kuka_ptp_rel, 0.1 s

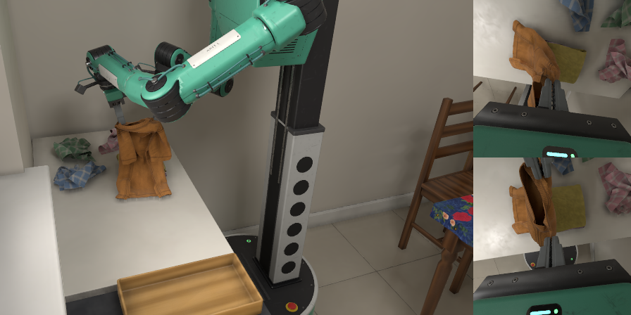R joints -4 10 -36 131 -2 -113 36, 356 -104 999, 21 -1 -98, 0 -100 1, 2. L joints 58 2 -82 81 69 -94 77, 472 -109 996, -21 2 -98, 0 -100 -2, 3. Torso joints 860. Base. Camera 680 1265 1633, -36 -79 -49, -92 38 7

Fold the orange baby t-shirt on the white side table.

R: PTP_REL {A1 -0.29, A2 0.48, A3 0.53, A4 0.31, A5 0.42, A6 0.19, A7 -0.21}
L: PTP_REL {A1 -0.02, A2 -0.62, A3 -0.02, A4 -0.61, A5 -0.09, A6 0.03, A7 0.02}
L: GRIP(2.2)
